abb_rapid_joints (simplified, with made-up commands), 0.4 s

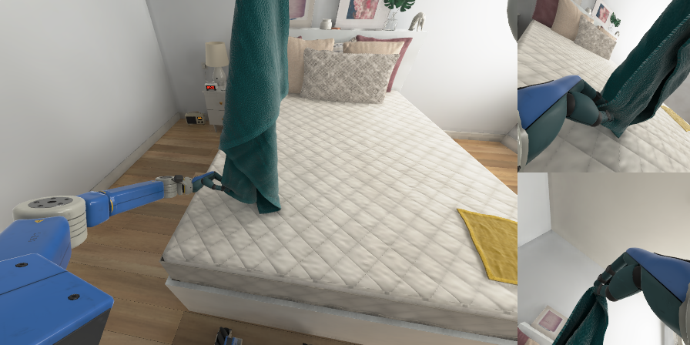R joints 127 31 -64 63 17 -56 73, 649 102 913, 97 15 -18, 18 3 98, 0, tips 13 38 124, 21 46 124, 2 49 125. L joints 47 57 -73 61 4 47 140, 631 212 124, -16 -94 -30, -99 17 1, 0, tips 15 -40 125, 22 -50 125, 4 -48 126. Torso joints 486. Base. Head 9 41. Camera 138 15 664, 74 11 -66, 15 -99 0
T_ROB_R: MoveAbsJ [127.2,31.0,-63.9,63.2,17.1,-56.3,73.4], v10, fine, tool0;
T_ROB_R: g_MoveTo 0.0;
T_ROB_R: Set_thumb [12.7,38.3,124.2];
T_ROB_R: Set_index [21.4,46.4,124.3];
T_ROB_R: Set_middle [2.1,49.4,124.9];
T_ROB_L: MoveAbsJ [47.1,56.8,-73.3,61.0,4.5,47.3,140.0], v10, fine, tool0;
T_ROB_L: g_MoveTo 0.0;
T_ROB_L: Set_thumb [14.6,-39.6,124.8];
T_ROB_L: Set_index [21.8,-50.0,125.4];
T_ROB_L: Set_middle [3.8,-48.1,125.9];
Set_torso [486.0];
Set_base [0.0,0.0,0.0];
Set_head [8.6,41.4];

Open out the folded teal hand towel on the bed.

T_ROB_R: MoveAbsJ [125.6,34.1,-63.1,66.9,18.9,-57.0,72.1], v60, fine, tool0;
T_ROB_R: Set_thumb [20.2,75.8,104.0];
T_ROB_R: Set_index [17.6,23.6,110.7];
T_ROB_R: Set_middle [5.3,37.8,118.0];
T_ROB_L: MoveAbsJ [36.3,65.5,-62.9,82.0,12.8,23.6,133.1], v300, fine, tool0;
T_ROB_L: Set_thumb [20.0,-79.2,102.9];
T_ROB_L: Set_index [17.8,-25.2,111.8];
T_ROB_L: Set_middle [5.5,-33.4,117.1];
Set_base [0.0,-0.1,0.0];
